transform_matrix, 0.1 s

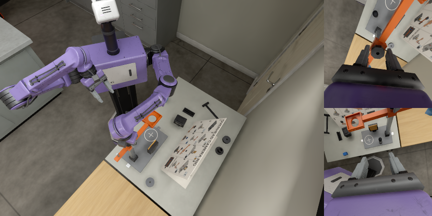R 309 -96 445, 39 25 -89, 53 -85 0, 60. L 537 -57 346, 0 0 -100, 58 82 0, 47. Base. Camera 812 -30 1166, -43 20 -88, 34 94 5
right matrix: 0.752 0.533 0.388 0.309 0.472 -0.846 0.247 -0.096 0.460 -0.003 -0.888 0.445; gripper: 0.060
left matrix: -0.815 0.579 -0.004 0.537 0.579 0.815 0.000 -0.057 0.003 -0.002 -1.000 0.346; gripper: 0.047
base: 0.000 0.000 0.000

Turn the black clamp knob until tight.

right matrix: 0.752 0.533 0.388 0.308 0.472 -0.846 0.247 -0.097 0.460 -0.003 -0.888 0.445
left matrix: -0.813 0.582 -0.004 0.536 0.582 0.813 0.001 -0.057 0.004 -0.002 -1.000 0.346; gripper: 0.024
